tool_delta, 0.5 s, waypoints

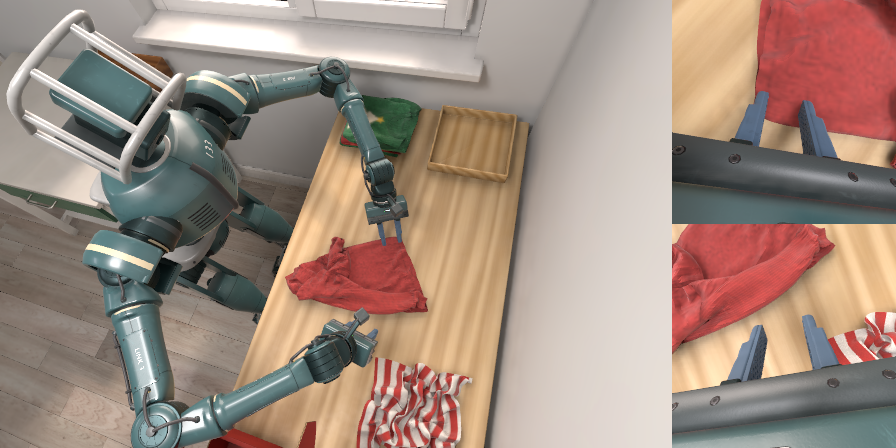R -67 922 163, 30 86 42, 87 -8 -48, 39. L 11 1028 432, 10 82 -57, -99 1 -16, 34. Base. Camera 1045, -13 89 43, 99 14 0

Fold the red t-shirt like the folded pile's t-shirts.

R500500500500500500500 L497500503500499500494 B500500500
